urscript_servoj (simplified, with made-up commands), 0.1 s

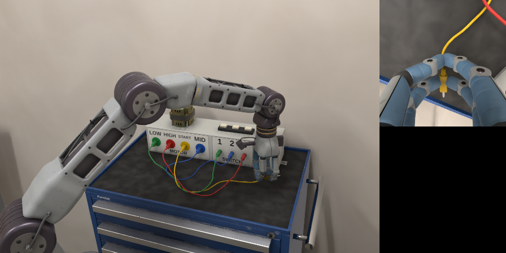R joints 42 44 67 0 70 -75, 795 -461 54, 0 0 -100, 84 54 0, 0, tips 18 -2 146, 18 6 149, -18 11 146, -18 -10 146. Torso joints 402. Camera -199 -690 737, 81 39 -44, 40 -91 -6
servoj([0.7356, 0.7653, 1.1626, 0.0003, 1.2182, -1.3111])
rq_move(255)
set_thumb([0.018, -0.002, 0.146])
set_index([0.018, 0.006, 0.149])
set_middle([-0.018, 0.011, 0.146])
set_ring([-0.018, -0.010, 0.146])
set_torso([0.402])

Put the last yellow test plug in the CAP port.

servoj([0.7231, 0.7621, 1.1641, -0.0016, 1.2216, -1.6126])
set_thumb([0.018, 0.033, 0.118])
set_index([0.018, -0.047, 0.098])
set_middle([-0.018, -0.037, 0.106])
set_ring([-0.018, 0.038, 0.105])
